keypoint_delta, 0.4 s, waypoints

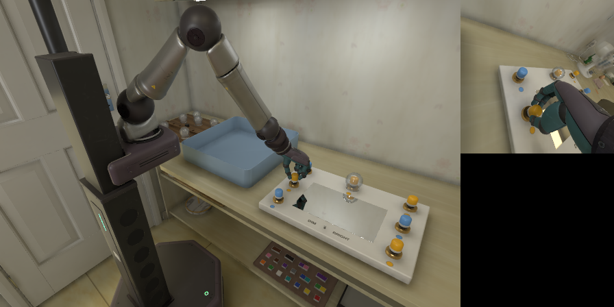R 210 532 749, -1 100 2, 100 1 8, 17, tips 13 29 124, 24 61 125, 5 62 125, -10 43 56, -22 42 51. Base. Camera 606, -3 49 87, 100 5 0

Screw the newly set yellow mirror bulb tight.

R500499500526501514482500476t504526490i499491497m500488495r500500500l500500500 B500500500
